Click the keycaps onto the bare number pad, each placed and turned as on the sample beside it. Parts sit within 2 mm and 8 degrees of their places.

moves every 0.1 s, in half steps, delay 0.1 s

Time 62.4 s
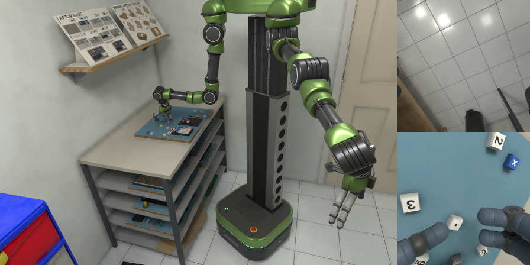C529 R409706662458591507410461479026t500478629i512521631m488521631e503652640 L595649386500600501578499562126t500575645i512426647m488426647e583569458

R405508451524384448500
R406510453519386444500
R420518459513398449500
R435526467508416456500
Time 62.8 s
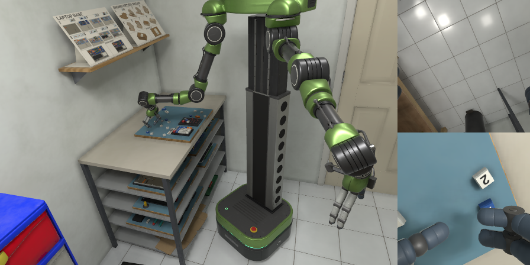C529 R394708654483599501435489425026t500478629i512521631m488521631e481647639 L595649386500600501578499562126t500575645i512426647m488426647e583569458

R461524479503444470500
hold
R495504498
hold
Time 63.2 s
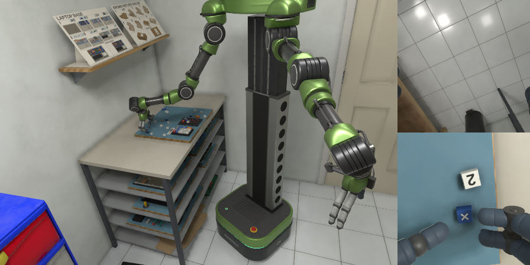C529 R388711651500600500460500408026t500478629i512521631m488521631e466639637 L595649386500600501578499562126t500575645i512426647m488426647e583569458

hold
hold
hold
hold
R501512502
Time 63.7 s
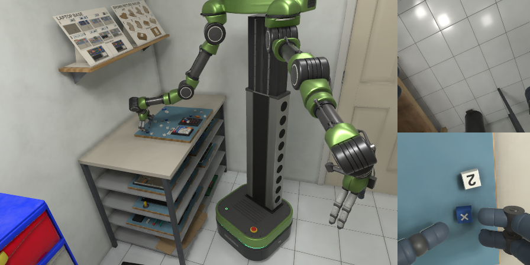C529 R388711651500600500460500408026t500478629i512521631m488521631e466639637 L595649386500600501578499562126t500575645i512426647m488426647e583569458

R501524502500498500500
R500532500
R500530500t500504500i500496500m500496500
R501524502t500505500i500495500m500495500
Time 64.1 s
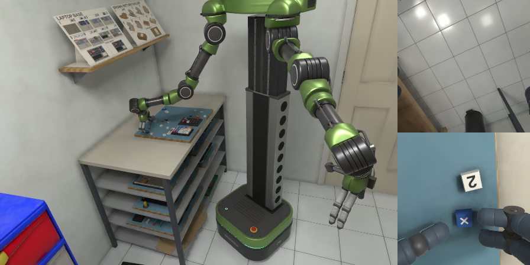C529 R388714651500600500461500408026t500478629i512521631m488521631e465639637 L595649386500600501578499562126t500575645i512426647m488426647e583569458

R501516502t500505500i500495500m500495500
Rt500505500i500495500m500495500
Rt500505500i500495500m500495500
R501498502t500502499i500499499m500498499
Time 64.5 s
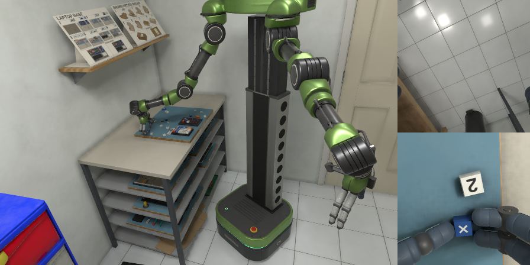C529 R388717650500600500461500408015t500483629i512516631m488516631e464638637 L595649386500600501578499562126t500575645i512426647m488426647e583569458

R501496502t500502498i500498499m500498499
R502492504
R502484504t500504499i500497499m500497499
R507466505t500503499
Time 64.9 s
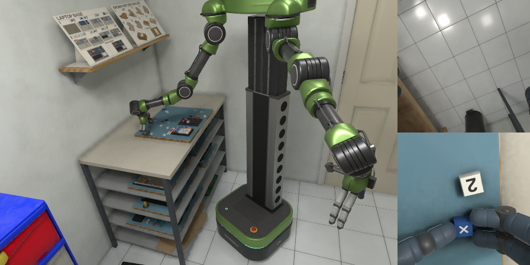C529 R388717650500600500461500408012t500485629i512514630m488514631e464638637 L595649386500600501578499562126t500575645i512426647m488426647e583569458

R515452508
R537450517
R561458528
R594476543
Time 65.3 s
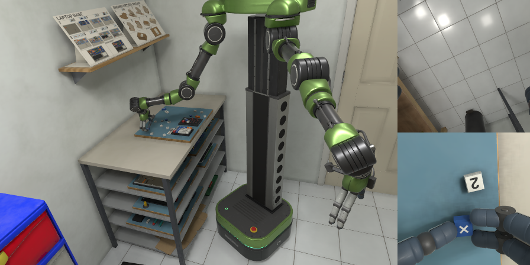C529 R391710652500600500461500408012t500485629i512514631m488514631e471642637 L595649386500600501578499562126t500575645i512426647m488426647e583569458

R618488554500498500500
R633496562
R641498565
R642500567499498498500
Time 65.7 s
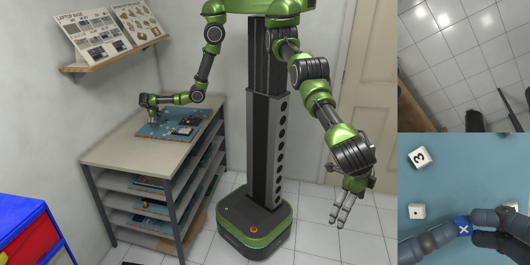C529 R408707660499600500462500408012t500485629i512514631m488514631e491650639 L595649386500600501578499562126t500575645i512426647m488426647e583569458

R642500567
R641500565501496497500
R641500565
R643502564
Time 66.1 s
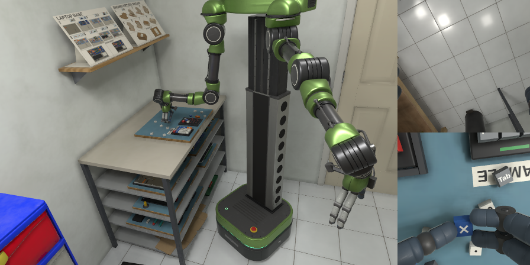C529 R428707668500600499463499407012t500485629i512514631m488514631e507653639 L595649386500600501578499562126t500575645i512426647m488426647e583569458

R638502564500498500500
R623506556
R598510546
R563510529
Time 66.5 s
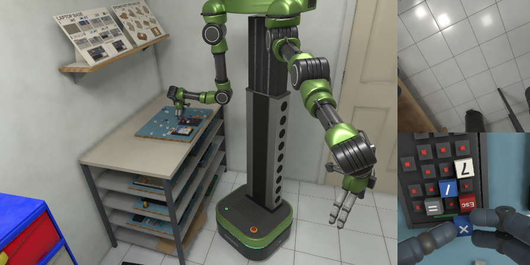C529 R450708678500600499464499407012t500485629i512514631m488514631e525653634 L595649386500600501578499562126t500575645i512426647m488426647e583569458

hold
R512504507
R503502505502500499500
hold
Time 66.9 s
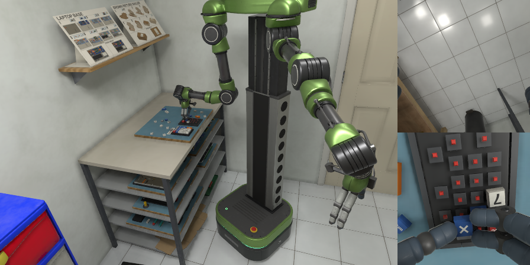C529 R458709681500600499464499407012t500485629i512514631m488514631e531652631 L595649386500600501578499562126t500575645i512426647m488426647e583569458

hold
R501506502500498500500
R501512502500496500500
R499514503
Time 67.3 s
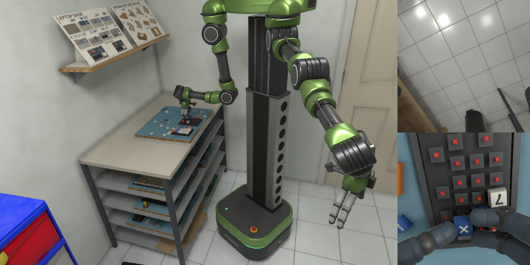C529 R458709681500600500464500407012t500485629i512514631m488514631e531652631 L595649386500600501578499562126t500575645i512426647m488426647e583569458

R499514503
R500510504
R500508504t500502500i500498499
Rt500501500i500499500m500499500
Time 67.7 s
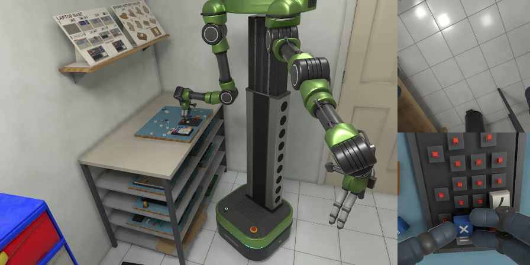C529 R458711681500600500466500406012t500485629i512514631m488514631e531652631 L595649386500600501578499562126t500575645i512426647m488426647e583569458

Rt500499500i500501500m500501500
R501500502t500498499i500502500m500502500
Rt500496500i500504500m500504500
Rt500496500i500505500m500505500
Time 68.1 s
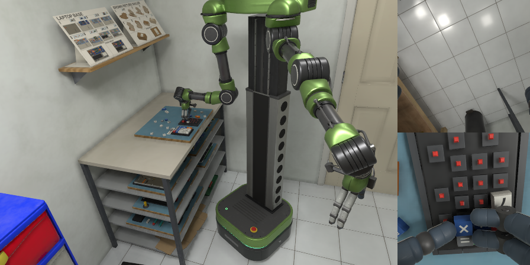C529 R458711681500600500466500406014t500484629i512515631m488515631e531652631 L595649386500600501578499562126t500575645i512426647m488426647e583569458

Rt500495500i500505500m500505500
hold
Rt500498500
hold
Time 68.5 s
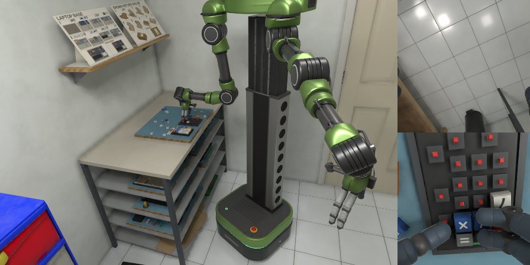C529 R458711681500600500466500406025t500478629i512520631m488520631e531652631 L595649386500600501578499562126t500575645i512426647m488426647e583569458

R499500503498500501500
R501492502495498503500
R499486498487498504500
R496484487481500507500
R490490476477500507500
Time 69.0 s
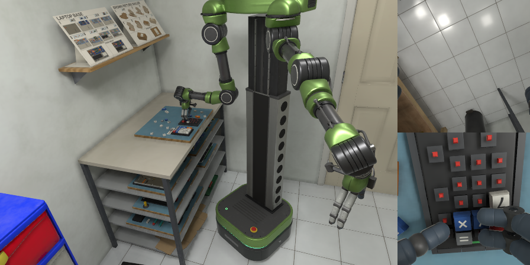C529 R458710681499600498467498406025t500478629i512521631m488521631e531652631 L595649386500600501578499562126t500575645i512426647m488426647e583569458

R491498478481500507500
R494506487488500503500
R498518496
R500526500
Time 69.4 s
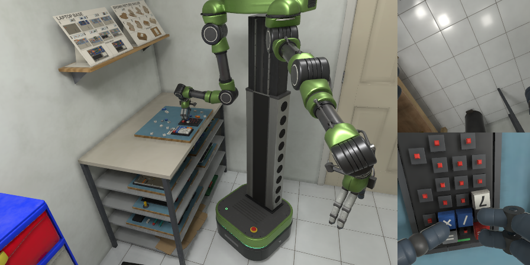C529 R456709677495599488467487407025t500478629i512521631m488521631e530652630 L595649386500600501578499562126t500575645i512426647m488426647e583569458

R501530502
R501536502
R500534500t500497504
R499528498t500495506
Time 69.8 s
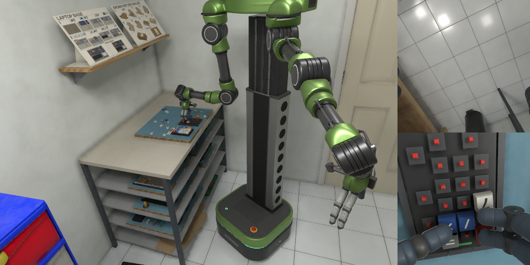C529 R457712678495599488467487407022t500482625i512521631m488521631e530652631 L595649386500600501578499562126t500575645i512426647m488426647e583569458

R498506496t500493507
R498488496t500496507i500498500m500498500
R496480500t500496504i500498499m500498499
R490478512498496501500t500500501i500497499m500497499
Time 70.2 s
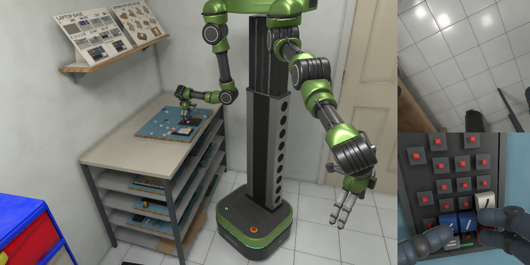C529 R457711678495599488467487407022t500481627i512521631m488521631e530652631 L595649386500600501578499562126t500575645i512426647m488426647e583569458

R475480535500492500500t500500501i500499500m500499500
R457486559502488499500
R436494587504482498500t500500501
R416498610506478499500
